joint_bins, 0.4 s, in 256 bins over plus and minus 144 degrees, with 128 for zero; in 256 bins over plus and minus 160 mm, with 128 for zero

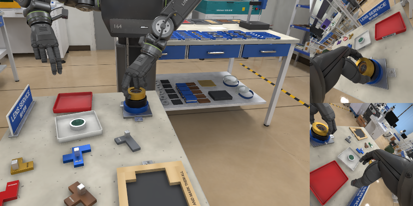R joints 114 54 -115 107 -95 46 -153, 552 -183 146, 0 1 -100, 87 50 0, 58, tips 13 4 105, 20 74 106, 5 75 105, -8 34 55, -18 33 50. L joints 123 20 -144 105 80 -14 49, 532 48 67, -1 1 -100, -73 69 1, 52, tips 11 -7 104, 20 -71 105, 5 -72 105, -8 -34 49, -18 -33 44. Torso joints 656. Base. Camera 1191 106 381, -88 0 -47, -1 100 3

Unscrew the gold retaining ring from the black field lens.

128 128 128 128 128 128 128 184 128 128 128 128 128 128 128 128 128 128 128 128 128 128 128 120 126 142 129 121 91 166 117 128 128 128 128 128 128 128 128 128 128 128 128 128 128 128 128 128 128 128
